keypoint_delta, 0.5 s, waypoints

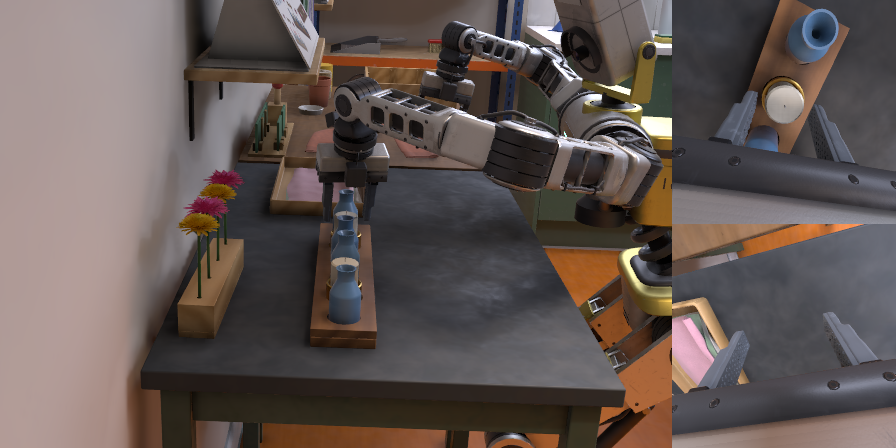R 239 440 1895, -17 99 1, 98 17 -2, 80. L 34 463 1368, -5 96 26, 99 0 16, 56. Base. Camera 1352, 1 33 94, 100 -3 0

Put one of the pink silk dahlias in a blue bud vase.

R500500499 L498466482489498509499498503
